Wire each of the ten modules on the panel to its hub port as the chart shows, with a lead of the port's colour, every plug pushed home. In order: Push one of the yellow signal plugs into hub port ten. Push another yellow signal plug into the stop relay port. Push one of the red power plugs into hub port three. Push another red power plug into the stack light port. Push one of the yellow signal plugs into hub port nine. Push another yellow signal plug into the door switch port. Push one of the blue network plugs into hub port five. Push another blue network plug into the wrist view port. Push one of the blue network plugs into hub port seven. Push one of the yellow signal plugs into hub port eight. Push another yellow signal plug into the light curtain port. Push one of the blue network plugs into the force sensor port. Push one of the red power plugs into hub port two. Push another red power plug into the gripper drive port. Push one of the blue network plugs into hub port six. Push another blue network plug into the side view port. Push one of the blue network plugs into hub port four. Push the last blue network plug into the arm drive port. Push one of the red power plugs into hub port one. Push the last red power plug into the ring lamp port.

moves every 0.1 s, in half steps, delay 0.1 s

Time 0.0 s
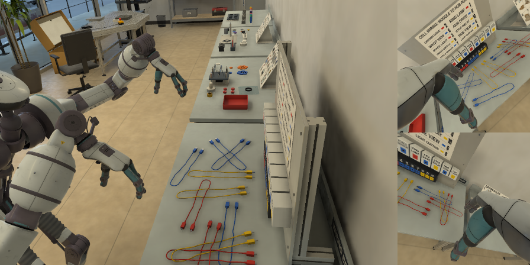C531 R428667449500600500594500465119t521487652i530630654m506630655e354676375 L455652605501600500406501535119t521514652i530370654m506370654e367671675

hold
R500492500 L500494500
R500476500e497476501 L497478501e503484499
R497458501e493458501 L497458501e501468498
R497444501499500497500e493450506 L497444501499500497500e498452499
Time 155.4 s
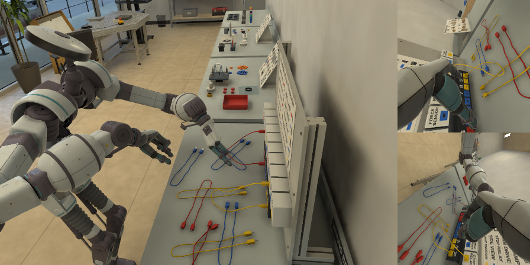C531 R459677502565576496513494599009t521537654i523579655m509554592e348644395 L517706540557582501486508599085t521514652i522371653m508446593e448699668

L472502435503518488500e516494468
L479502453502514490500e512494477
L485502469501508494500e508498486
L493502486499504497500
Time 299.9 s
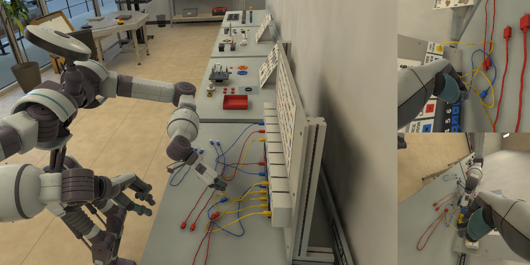C531 R451676435564576496513494599008t521538653i523579655m508554593e304628401 L512728514558577529449506586000t521451654i525435655m508445589e469672635

L500512504t500498499i500499500m500500502
Lt501489497i501508497m500500502
Lt503475490i504524490m500500497
Lt503476491
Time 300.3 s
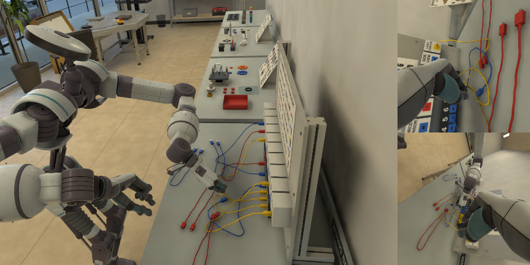C531 R451676435564576496513494599008t521538653i523579655m508554593e304628401 L511730515557577529449505586000t521450653i525434655m508445590e469674635

Lm500500496
Lt503478492i502522491m500500496
Lt503481493i501520492m500500496
Lt502485495i501516494m500500496
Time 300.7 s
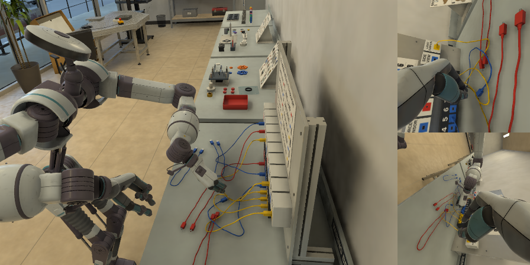C531 R451676435564576496513494599008t521538653i523579655m508554593e304628401 L511730515557577529449505586000t520448653i525435655m508445584e469674635

Lt502492497i501509497
Lm500500501
Lt502490497i501510497
L499500497t503484494i503516494
Lt502491497i501508497
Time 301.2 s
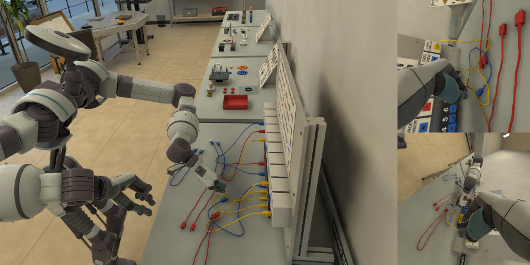C531 R451676435564576496513494599008t521538653i523579655m508554593e304628401 L511730515557577529449505586000t520450653i525435655m508445583e469674635

Lt502494499i501504499m500500503
Lt503479493i503520492m500500501
Lt503481493i503520492m500500498
Lt503491497i502510497m500500498
Lt503489496i502511496
